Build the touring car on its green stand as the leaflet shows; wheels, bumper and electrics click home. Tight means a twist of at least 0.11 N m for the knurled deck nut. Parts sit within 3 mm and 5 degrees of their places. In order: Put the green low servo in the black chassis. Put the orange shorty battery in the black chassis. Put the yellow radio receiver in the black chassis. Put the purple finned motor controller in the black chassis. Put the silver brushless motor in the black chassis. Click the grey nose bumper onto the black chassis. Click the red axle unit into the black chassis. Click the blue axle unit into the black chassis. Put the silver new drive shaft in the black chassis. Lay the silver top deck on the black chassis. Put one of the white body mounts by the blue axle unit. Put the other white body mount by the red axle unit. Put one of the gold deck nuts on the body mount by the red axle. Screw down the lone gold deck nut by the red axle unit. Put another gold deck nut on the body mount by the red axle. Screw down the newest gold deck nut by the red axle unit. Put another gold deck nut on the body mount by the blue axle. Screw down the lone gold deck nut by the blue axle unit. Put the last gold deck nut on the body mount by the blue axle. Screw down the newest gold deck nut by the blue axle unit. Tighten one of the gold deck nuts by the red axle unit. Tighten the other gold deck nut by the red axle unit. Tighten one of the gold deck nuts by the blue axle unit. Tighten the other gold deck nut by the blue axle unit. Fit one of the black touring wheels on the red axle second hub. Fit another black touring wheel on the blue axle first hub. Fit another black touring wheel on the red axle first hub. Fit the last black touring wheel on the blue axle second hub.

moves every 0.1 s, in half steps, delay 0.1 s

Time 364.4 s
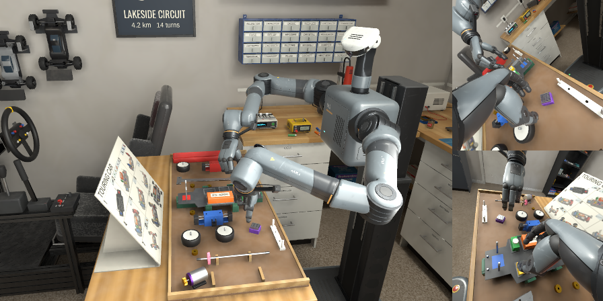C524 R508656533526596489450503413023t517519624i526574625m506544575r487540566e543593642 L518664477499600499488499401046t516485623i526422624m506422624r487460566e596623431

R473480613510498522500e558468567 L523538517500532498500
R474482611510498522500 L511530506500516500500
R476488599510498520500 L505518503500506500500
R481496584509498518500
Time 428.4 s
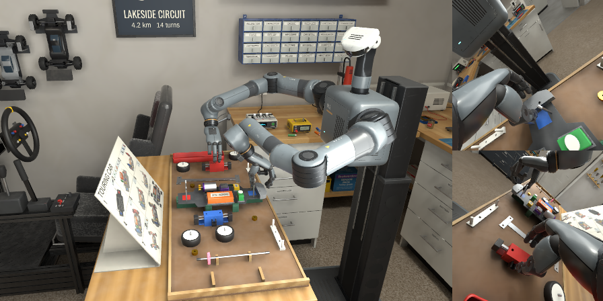C524 R487667591500600500515500401046t517515624i526578625m506578624r487540567e554596657 L532667530498600499401498487035t517479623i526427624m506428624r487460567e557612459

Lt500496500i500504500m500504500
Li500504500m500504500
Lt500497500i500504500m500504500
Lt500497500i500504500m500504500
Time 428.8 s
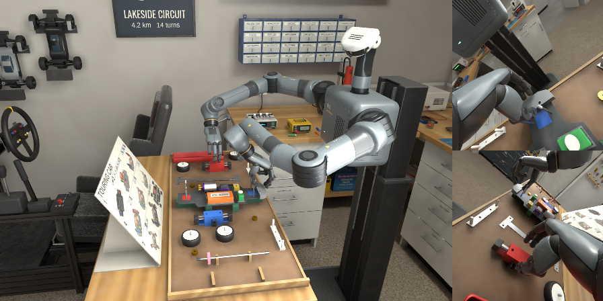C524 R487667591500600500515500401046t517515624i526578625m506578624r487540567e554596657 L532667530498600499401498487026t517475623i525432624m506433624r487460567e557612459

Lt500497500i500504500m500504500
Lt500497500i500504500m500504500
Lt500497500i500504500m500504500
Lt500497500i500504500m500505500
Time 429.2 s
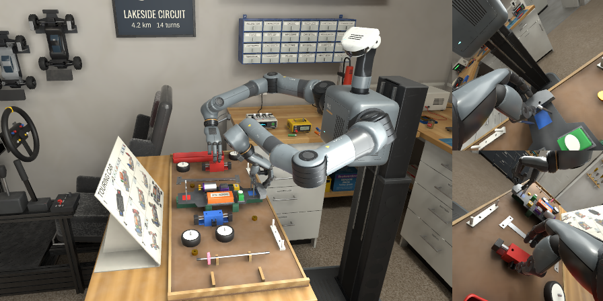C524 R487667591500600500515500401046t517515624i526578625m506578624r487540567e554596657 L532667530498600499401498487018t517472623i525437624m506437624r487460567e557612459

Lt500497500i500504500m500505500
Lt500497500i500504500m500504500
Lt500496500i500504500
hold
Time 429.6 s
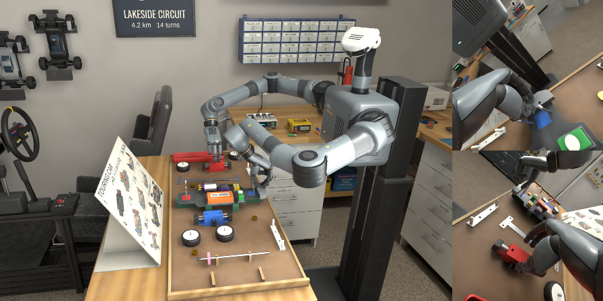C524 R487667591500600500515500401046t517515624i526578625m506578624r487540567e554596657 L532667530498600499401498487010t517468623i525441624m506443624r487460567e557612459

Lt500496500
Lt499500500
Lt500496499i500502499m500503499r500500499
Lt500499500i500500501m500501500r500500499
L500506500t500497499i500501499m500501499
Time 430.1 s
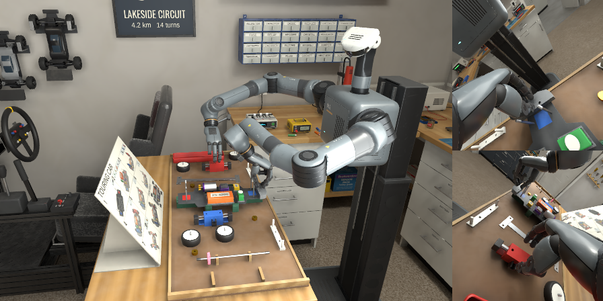C524 R487667591500600500515500401046t517515624i526578625m506578624r487540567e554596657 L532667530498600499401498487003t517464623i524444624m506444624r487460566e557612459

L500512500t501492498i500504499m500503499r500500498
L502516500t500500501i500499500m500499501r500500501
L500516500t500498500i500501500m500501500r500500501
L498522500t501495498i500503499m500502499r500500498
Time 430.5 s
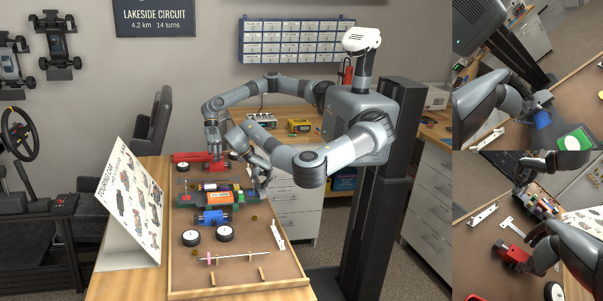C524 R487666591499600500515500401046t517515624i526578625m506578624r487540567e554596657 L532668530498600499401498487000t517460622i524446623m506446624r487460566e557613459

L498526500t501492497i500504499m500504498
L498526500t500494498i500503499m500503499
Lt500495499m500501500r500500497
Lr500500497
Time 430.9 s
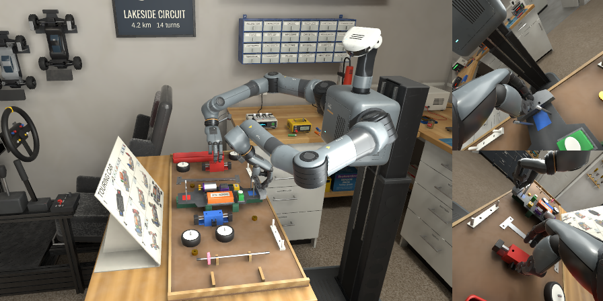C524 R487666591499600500515500401046t517515624i526578625m506578624r487540567e554596657 L533669530498600499401498487000t517458622i524447623m506448623r487460563e557613459

Lt500497499i500501500
R494506499 L496522499t500499500i500501500m500499500r500500497
R494520499 L496512499t500501500i500500501m500498500
R494534499500500498500 L496494499t500502501i500499501m500498501r500499499
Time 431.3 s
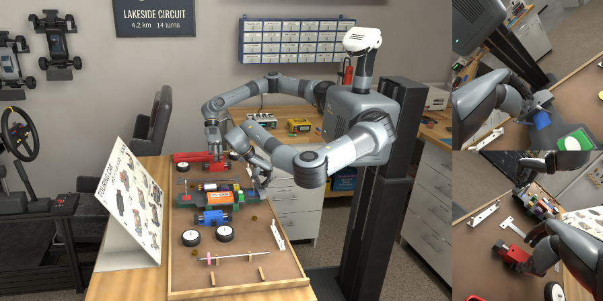C524 R487667591499600500515500401046t517515624i526578625m506578624r487540567e554597657 L532669530498600499401498487000t517458622i524447623m506448623r487460560e557613459

R494532499 L495462497500498498500m500498501
R498522500t500504500i500496500m500497500 L494430489500492500500t500504502i500497501m500497502r500501506
R502508500t500505500i500495500m500495500 L490420467500474500500t500503501r500502507e515458464
Rt500505500m500495500 L489440461500470500500r500500506e523462458
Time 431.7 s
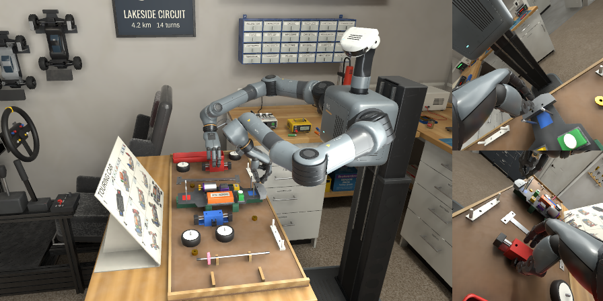C524 R486673591500600500515500401043t517516624i526576625m506577624r487540567e553599656 L531659528498600499402498482000t517461623i524444625m506445624r487460562e557610458

Rt500506499m500498499r500500499 L493474476502482500500m500499500r500499503e512484480
Rt500501500i500499500m500499500
Rt500504499i500497499m500498499 L498502502
Rt500499500i500499500m500500501
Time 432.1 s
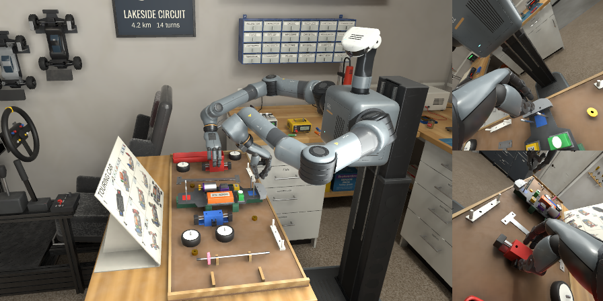C524 R486673591500600500515500401035t517521623i526573625m506573624r487540566e553600656 L530654524498600499405498470003t517463623i524443625m506443625r487460566e560606452

hold
hold
Ri500501500 L495494485500490500500
R500502500 L489488473500478500500
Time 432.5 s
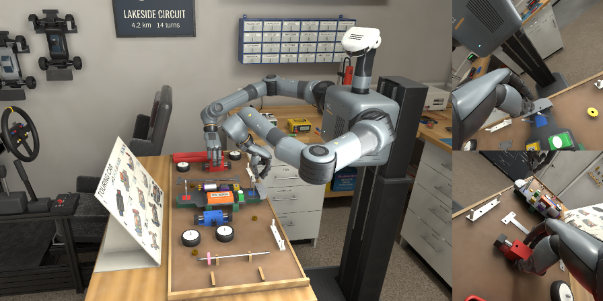C524 R486673591500600500515500401035t517521623i526572625m506573625r487540566e553599656 L530654524499600499405498470003t517463623i524443625m506443625r487459566e560606452

R502502498 L486486467500474500500
R504502499 L488486467500474500500
L488484467500474498500
R502502500t500502500i500497500m500497500 L487486465500472498500
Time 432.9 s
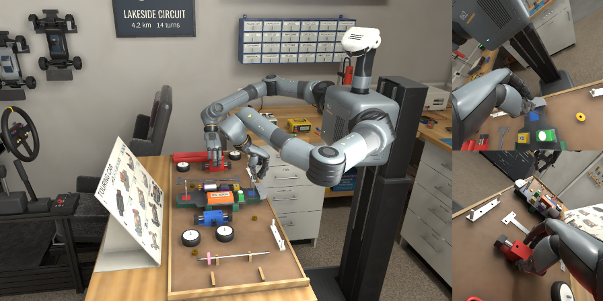C524 R487673591500600500515500401036t517521623i526573625m506573625r487540566e553600656 L527651517499600499412498452003t517463623i524443625m506443625r487459566e564604447

Rt500504500i500495500m500494500 L478488447500458500500
L470490427500444500500
Rt500504500i500496500m500495500 L466492416502436500500e558476455
R500502498i500498500m500497499 L466496414502434500500e562472457
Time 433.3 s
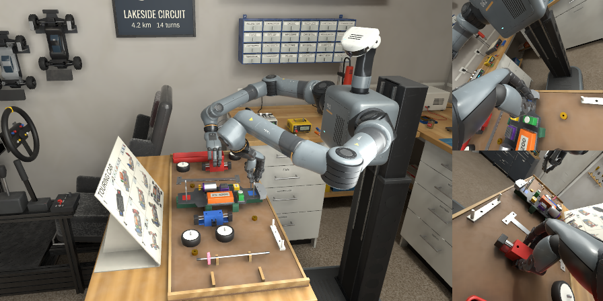C524 R487673591500600500515500401030t517522623i526569625m506569625r487540566e553599656 L522648504500600499434499425003t517463623i524443625m506443625r487459566e572602439

Rt501514497i500494498m500494497r500500498 L468502416500434500500
Rt502524494i499490497m500490496r500500497 L467508420500436500500
Rt503527492i499489497m500489496 L470514429500444500500
Ri499488497m500487496r500500497 L475518440500454500500
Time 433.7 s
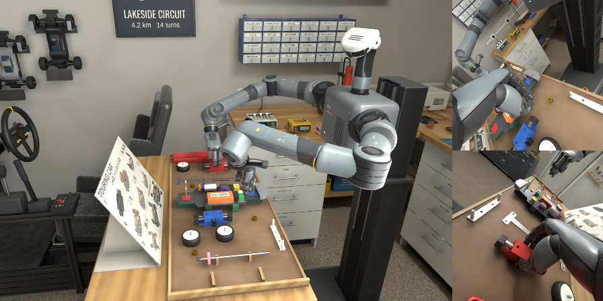C524 R487674591500600500515500401027t516524623i525567624m506567624r487540564e553600656 L515649486500600499477499403003t517463623i524443625m506443625r487459566e585597431

Rt503526492m500487495r500500497 L484522460500470500500
Ri499487496 L492522480500484500500
Rr500500497 L497514493
Rt503524493i499488497
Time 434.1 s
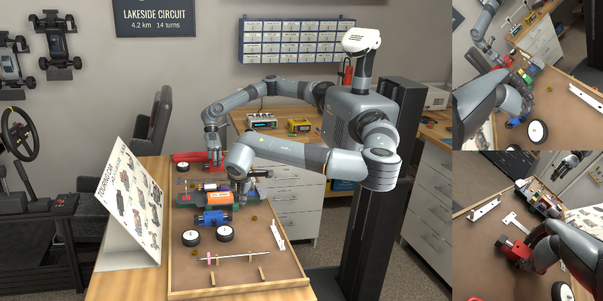C524 R487674591500600501515501401026t516524623i525567624m506567625r487540561e553600656 L512653479500600500496500400003t517463623i524443625m506443625r487459566e590597429

hold
Rt503523493i499489497m500488496r500501498
Rt503522494m500489496r500501498
Rt503521494i499490497
R500500500t503520494m500490496r500501499
R500490500t503520495
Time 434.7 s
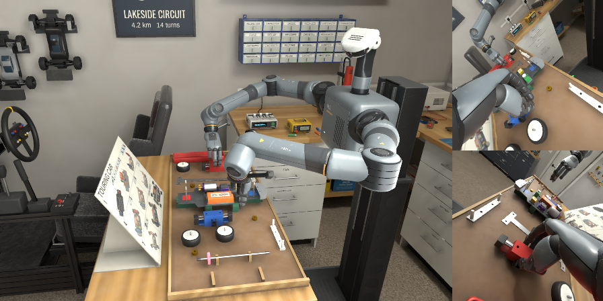C524 R487673591500600500515500401026t516524623i525567625m506567625r487541557e553600656 L512653479500600499496499400003t517463623i524443625m506443625r487459566e590597429

R499478496500502500500r500501499
R491464476500514502500t502521494m500489496 L500500500
R483456452500528500500
R474452427500546500500t502522493e488470487
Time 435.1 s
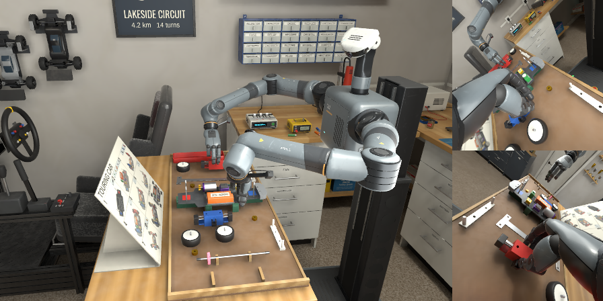C524 R485668588500600500508500400026t517524623i525567624m506567625r486543556e554598656 L512654479500600499496499400003t517463623i524443625m506443625r487459566e590597429

R466452405500558500500e477468475
R462454394500564500500t503523493i499489497e472466466
R461458390500566502500
R459458390500568502500t503524493i499488497m500488496
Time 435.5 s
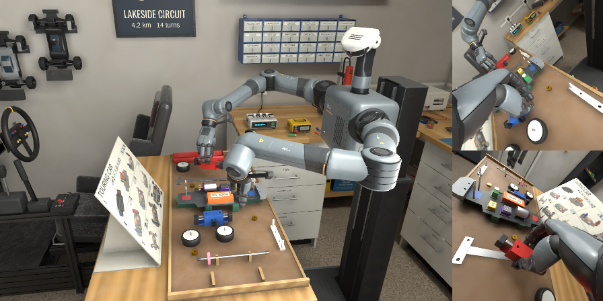C524 R478658567501600501466501406026t517524623i525567624m506567625r486543556e549592651 L512654479500600499496499400003t517463623i524443625m506443625r487459566e590597429

R461462390500568502500
R461464390500566502500
R461466390499566504500t502523494i499489497m500489496
R459470390499568504500t502521494
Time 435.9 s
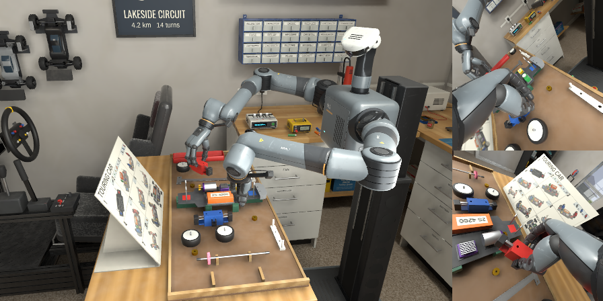C524 R470650544501600500425501434026t517524623i525567625m506567625r486543556e540587636 L512654479500600499496499400003t517463623i524443625m506443625r487459566e590597429

R460474394500566502500i499490497m500490496e466500375
R466482407502558502500t502519495i499491497e478500375
R470490425502548502500m500491497e492502390
R481502453502532502500i499491498
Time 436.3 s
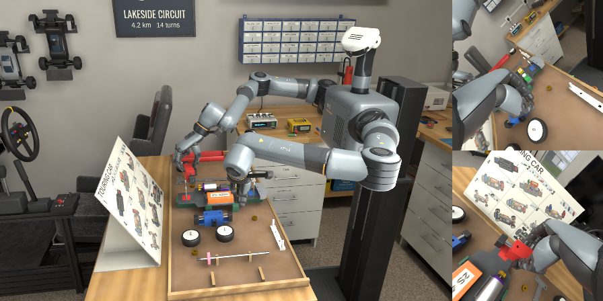C524 R462646522501600500404501473026t517524623i525567624m506567625r486543556e533587611 L512654479500600499496499400003t517463623i524443625m506443625r487459566e590597429

R490508478501516504500t502520494i499490497m500490496
R497510495500506502500t502522494i499489497m500489496
hold
R500500500t502523493
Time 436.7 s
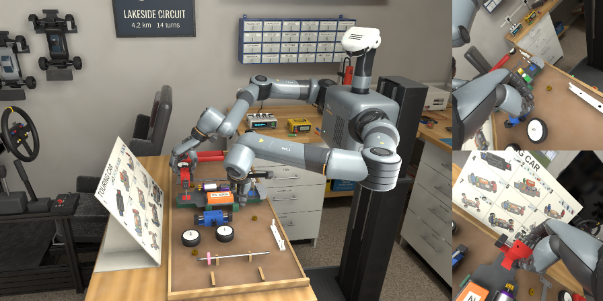C524 R460648518500600500401500484026t517524623i525567624m506567625r486543556e533589600 L512654479500600499496499400003t517463623i524443625m506443625r487459566e590597429

R500500498
hold
hold
hold
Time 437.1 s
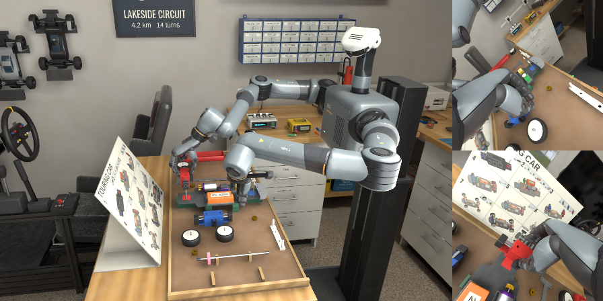C524 R460648517500600500401500484026t516524623i525567624m506567625r486543556e533589600 L512654479500600499496499400003t517463623i524443625m506443625r487459566e590597429

hold
R500504502500500498500
R502508502503500495500
R502510500
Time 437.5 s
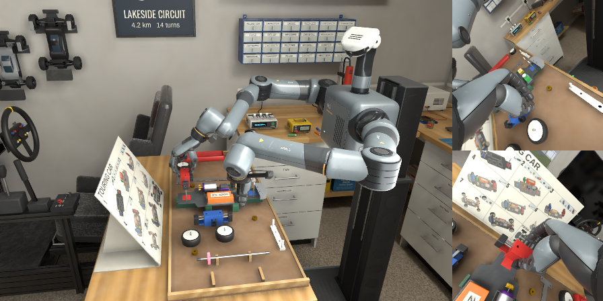C524 R460649518502600501401502484026t516524623i525567624m506567625r486543556e533590599 L512654479500600499496499400003t517463623i524443625m506443625r487459566e590597429

R500508500
R500510502
R500510502
R500510500
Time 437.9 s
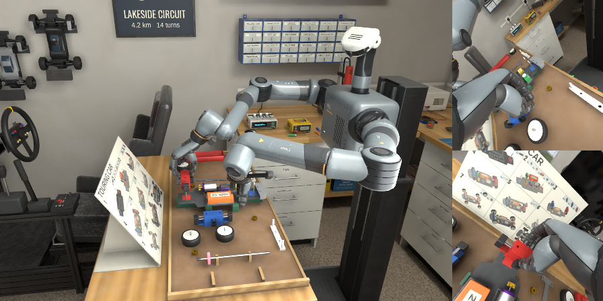C524 R460651518503600501401503484026t516524623i525567624m506567625r486543556e533590599 L512654479500600499496499400003t517463623i524443625m506443625r487459566e590597429

R500510500
R500512500
R500512500t503522494
R502512500
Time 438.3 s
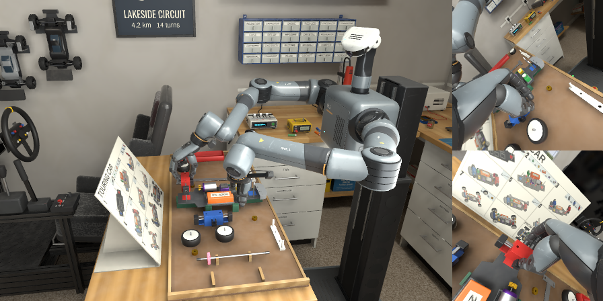C524 R460653518503600501401503484026t516524623i525567624m506567625r486543556e533592599 L512654479500600499496499400003t517463623i524443625m506443625r487459566e590597429

R500500500
hold
R498496502
hold
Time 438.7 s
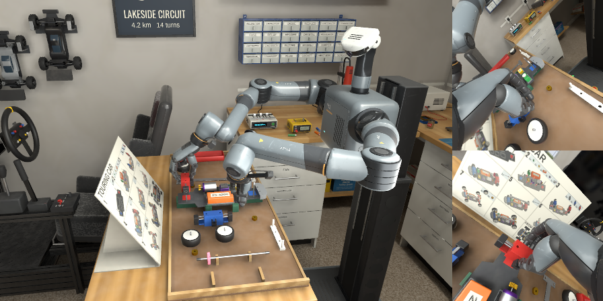C524 R460653518503600501401503484026t517524623i525567624m506567625r486543556e533592598 L511654479500600499496499400003t517463623i524443625m506443625r487459566e590597429

hold
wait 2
R500500498
R501502496498500500500
R501502496
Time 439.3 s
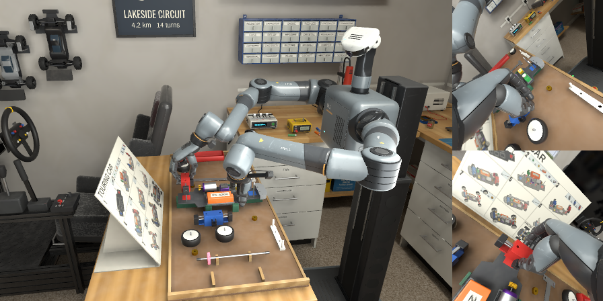C524 R460653518503600501401503484026t517524623i525567624m506567625r486543556e533592599 L512654479500600499496499400003t517463623i524443625m506443625r487459566e590597429

R502502498
R504500501
R502500502
R499500504
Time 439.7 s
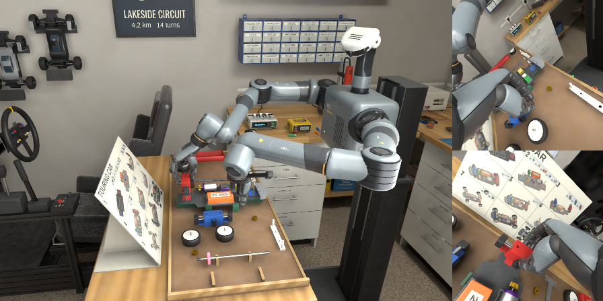C524 R461654518503600500401503484026t517524623i525567624m506567625r486543556e533592599 L512654479500600499496499400003t517463623i524443625m506443625r487459566e590597429

R497500504
hold
R496498499
R496498497
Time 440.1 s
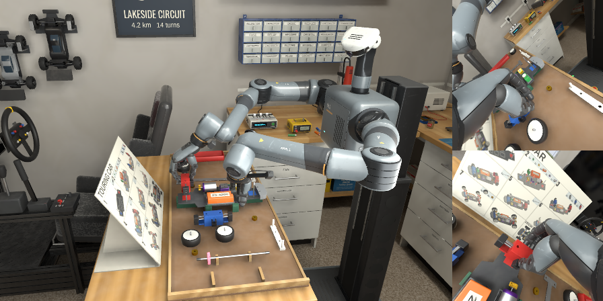C524 R460654518503600500401503484026t517524623i525567624m506567625r486543556e533593599 L512654479500600499496499400003t517463623i524443625m506443625r487459566e590597429

R497500495
R499500496
R501500496
R500500498
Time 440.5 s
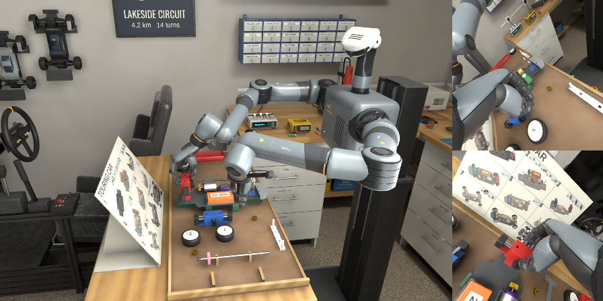C524 R460654517503600501401503484026t516524623i525567624m506567625r486543556e533593598 L512653479500600499496499400003t517463623i524443625m506443625r487459566e590597429

R502500502500500500500t502521494i499491497m500490496
R500502502
R500506502
R500510500t502523494i499490498
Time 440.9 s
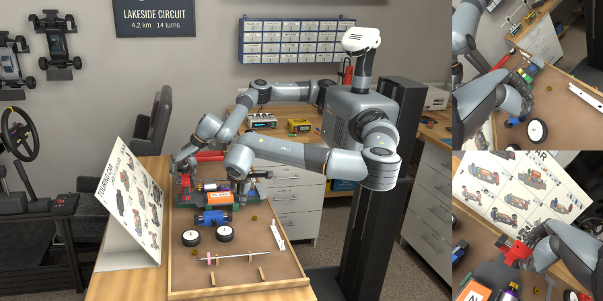C524 R460654518503600501401504484026t516524623i525567624m506567625r486543556e533593598 L512654479500600499496499400003t517463623i524443625m506443625r487459566e590597429

R500512500t503525493i499489498m500489496
R500510500t503525492i499488497m500488495
R500510502t503524493m500488496
R500512502t502522494i499490497m500489496
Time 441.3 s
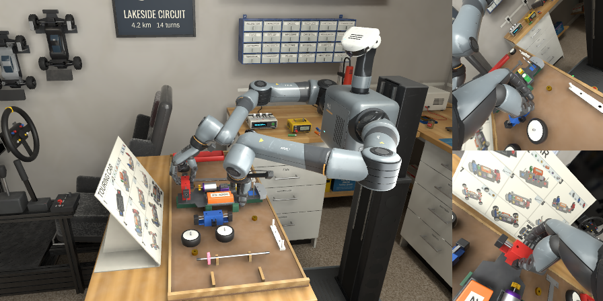C524 R460657518503600501401503484026t517524623i525567625m506567625r486543556e533594598 L512654479500600499496499400003t517463623i524443625m506443625r487459566e590597429

R500512500t502520494m500490496
R500512500t502519495i499491498m500491497
R500510500t502518495i500492498
R500510500m500492497
